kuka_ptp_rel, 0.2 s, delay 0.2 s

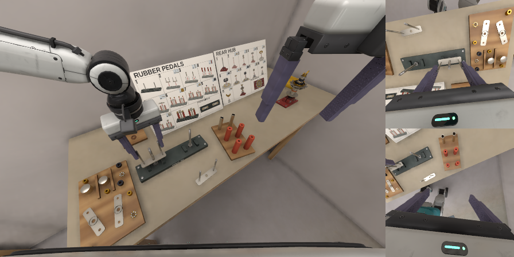R joints 150 48 -117 113 -48 95 -122, 342 -214 323, 0 0 -100, 0 -100 0, 128. L joints -54 146 55 118 112 -65 -79, 387 143 131, 1 -1 -100, -51 86 -1, 77. Torso joints 381. Base. Head -1 48. Camera 149 -1 498, 67 -1 -75, -2 -100 0

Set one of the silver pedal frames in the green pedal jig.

L: PTP_REL {A1 -0.64, A2 0.16, A3 -0.57, A4 -0.01, A5 -0.83, A6 0.76, A7 0.23}
L: GRIP(67.1)
